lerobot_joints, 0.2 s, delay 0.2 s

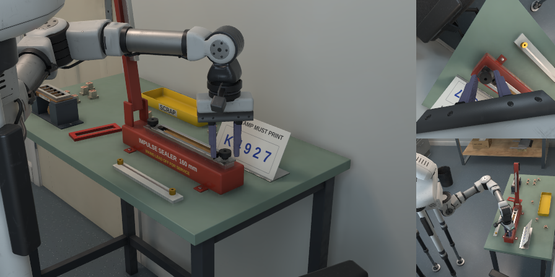R joints -24 101 86 107 78 90 69, 653 -246 85, 0 -1 -100, -46 89 -1, 36. Torso joints 523. Base. Camera -392 -667 609, 84 37 -40, 40 -92 -1
{"j1.pos": -23.8, "j2.pos": 101.0, "j3.pos": 85.6, "j4.pos": 106.6, "j5.pos": 78.0, "j6.pos": 90.4, "j7.pos": 69.4, "grip.pos": 33, "t1.pos": 523.4, "forward.pos": 0.0, "left.pos": 0.0, "turn_left.pos": 0.0}

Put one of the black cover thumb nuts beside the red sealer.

{"j1.pos": -23.8, "j2.pos": 101.0, "j3.pos": 85.6, "j4.pos": 106.6, "j5.pos": 78.0, "j6.pos": 90.4, "j7.pos": 69.4, "grip.pos": 19, "t1.pos": 523.4, "forward.pos": 0.0, "left.pos": -0.1, "turn_left.pos": 0.0}
